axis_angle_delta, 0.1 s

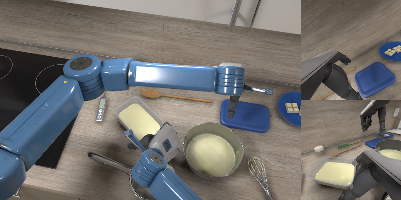R 598 358 27, -5 62 -79, 100 4 -3, 94, tips 21 -12 176, 21 145 177, 8 61 105, -14 57 94, -30 56 85. L 916 285 127, 10 -7 -99, -70 -71 -2, 136, tips 21 15 175, 34 -149 177, 9 -149 178, -14 -57 94, -31 -56 84. Camera 309 -103 1056, 30 48 -82, 84 -54 0

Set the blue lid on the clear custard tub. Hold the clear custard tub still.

right position: 0.0 0.0 0.0; rotation: 0.79 -0.20 -0.58 0.1; gripper: 9.4; thumb: 0.0 0.0 0.0; index: 0.0 -0.1 0.0; middle: 0.0 0.0 0.0; ring: 0.0 0.0 0.0; little: 0.0 0.0 0.0
left position: 0.2 -0.2 -0.2; rotation: -0.66 0.65 -0.37 0.1; thumb: 0.0 0.0 0.0; index: 0.0 0.1 0.1; middle: 0.0 0.2 0.0; ring: 0.0 0.0 0.0; little: 0.1 0.0 0.0
